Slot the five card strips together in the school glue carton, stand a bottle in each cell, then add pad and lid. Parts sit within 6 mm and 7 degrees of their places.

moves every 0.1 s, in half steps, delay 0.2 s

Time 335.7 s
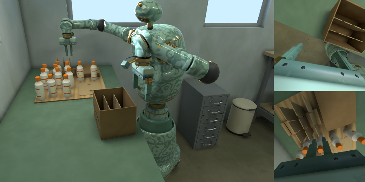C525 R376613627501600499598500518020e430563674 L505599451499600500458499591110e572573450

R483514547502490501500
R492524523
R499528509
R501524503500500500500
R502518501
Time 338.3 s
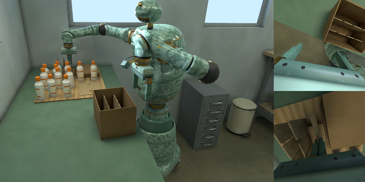C525 R372634640501600500596499528002e432571679 L505600451499600500458499591110e572573450

hold
R502486501 L493498507502502504500
R502470501 L484496516503504509500
R502448501 L472494531506506516500
R506430502 L461492544512508522500
R520414506 L449490555514510529500
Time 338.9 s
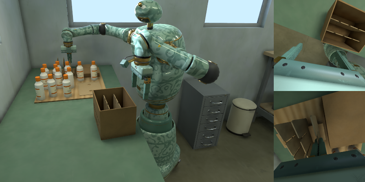C525 R372630640501600500596499528002e432570680 L502599453495600502460496592110e571573450

R537404510 L443488560516512533500
R549400514498500499500 L441486562515514534500
R553402511498500496500 L440486563517514536500
R549416499496500492500 L440486563517512536500
R544432481492500487500 L440484563517512536500
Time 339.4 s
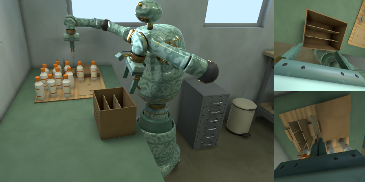C525 R380607642500600499596500528002e437563684 L488596468470594516473476593110e571573450

R535454463483500482500 L441484562515512534500
R529472447477500477500 L443484563515512534500
R524484436473500472500 L442484565517512536500
R520488431471502471500 L442482565517514536500
R518490430471502471500 L443482563517514536500
